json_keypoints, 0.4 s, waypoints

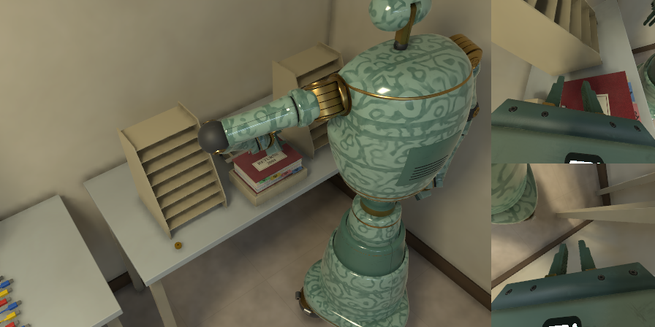R 134 -280 592, 52 1 -85, 85 1 52, 22. L 326 226 956, 47 -69 -55, -78 -3 -62, 33. Base. Camera -818 810 2041, 68 -26 -69, -41 -91 -6
{"right": {"points": [71.2, -281.8, 693.8, 116.2, -280.7, 580.6, 151.9, -280.3, 602.6]}, "left": {"points": [269.8, 308.4, 1022.2, 305.3, 225.0, 939.1, 347.0, 226.7, 972.6]}, "base": [0.0, 0.0, 0.000]}

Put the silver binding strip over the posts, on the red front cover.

{"right": {"points": [71.2, -281.9, 693.8, 116.1, -280.7, 580.6, 151.8, -280.3, 602.4]}, "left": {"points": [359.0, 313.9, 1066.9, 358.8, 263.4, 954.8, 409.3, 255.9, 970.9]}, "base": [0.2, -0.2, 0.000]}
